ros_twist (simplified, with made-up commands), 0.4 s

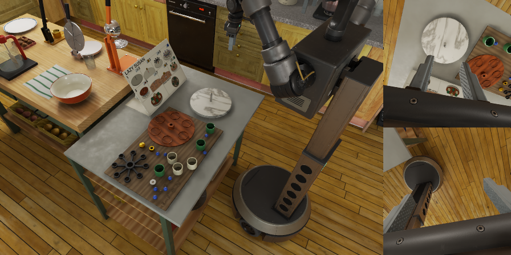R 323 -418 500, 0 0 -100, 0 -100 0, 110. L 467 62 423, 0 0 -100, -39 92 0, 42. Base. Camera -201 1068 1138, 46 -49 -75, -73 -68 0

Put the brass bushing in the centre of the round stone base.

right_twist: {linear: {x: 0.000, y: 0.000, z: 0.000}, angular: {x: 0.00, y: 0.00, z: 0.00}}
right_gripper: {position: 0.110}
left_twist: {linear: {x: 0.021, y: 0.182, z: -0.110}, angular: {x: -0.01, y: 0.00, z: 0.71}}
left_gripper: {position: 0.042}
cmd_vel: {linear: {x: 0.000, y: 0.000}, angular: {z: 0.000}}
